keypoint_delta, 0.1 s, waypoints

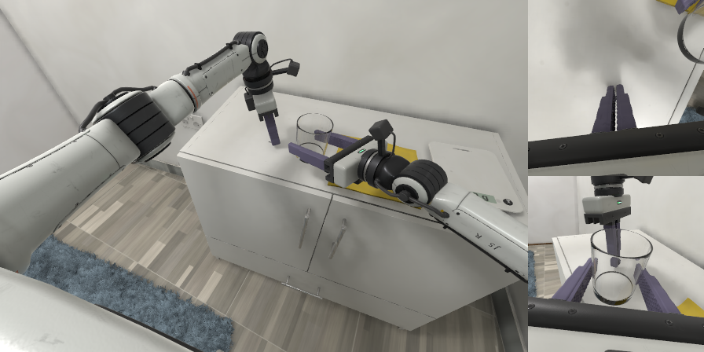R 103 368 454, -57 29 77, 81 0 59, 74. L 32 439 554, 24 97 4, 15 1 -99, 4. Camera 1206, 0 73 68, 100 0 0

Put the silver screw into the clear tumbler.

R501499500508500504491501493 L497442487497501502499501493
